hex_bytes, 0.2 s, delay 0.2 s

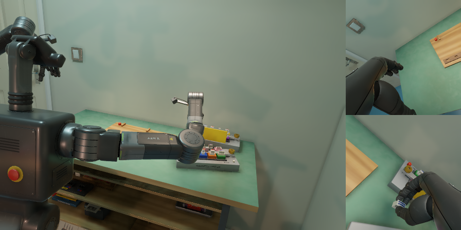R 136 477 1120, 0 100 0, 22 0 98, 6, tips 15 35 124, 23 56 126, 6 56 125, -10 43 56, -22 42 51. L -530 237 1027, 0 100 0, -14 0 -99, 96, tips 15 12 123, 21 -106 124, 4 -106 125, -13 -107 122, -28 -104 102. Base. Camera 598, 3 34 94, 100 -9 0

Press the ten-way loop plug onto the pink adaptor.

5806E782B7FC803711FFF800800800800800800800800800800800800800800800800800800800800800000800800800800800800800800800800800800800800800800800800
